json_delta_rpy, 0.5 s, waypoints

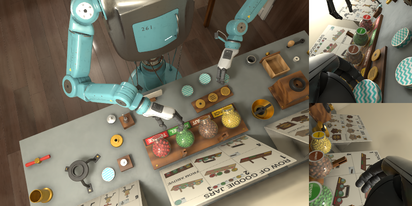R 528 -102 1023, 49 12 -86, 46 81 37, 45, tips 15 17 125, 21 77 125, 4 77 125. L 375 225 907, 37 -4 -93, -63 73 -28, 49, tips 15 -14 124, 21 -78 125, 4 -78 125. Base. Camera 716 -198 1853, -34 8 -94, 37 93 -6

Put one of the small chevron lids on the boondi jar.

{"right": {"position": {"x": 22.3, "y": 143.1, "z": -24.5}, "rotation": {"roll": 5.4, "pitch": 11.8, "yaw": 15.9}, "thumb": {"thumb_x": 0.1, "thumb_y": 0.0, "thumb_z": 0.0}, "index": {"index_x": 0.0, "index_y": 0.1, "index_z": 0.0}, "middle": {"middle_x": 0.0, "middle_y": -0.1, "middle_z": 0.0}}, "left": {"position": {"x": 63.3, "y": -41.4, "z": 31.5}, "rotation": {"roll": 4.2, "pitch": -33.0, "yaw": -8.5}, "grip": 0.36, "thumb": {"thumb_x": 1.1, "thumb_y": -20.8, "thumb_z": -3.1}, "index": {"index_x": -0.7, "index_y": 13.4, "index_z": -2.0}, "middle": {"middle_x": 1.0, "middle_y": 8.4, "middle_z": -2.0}}}
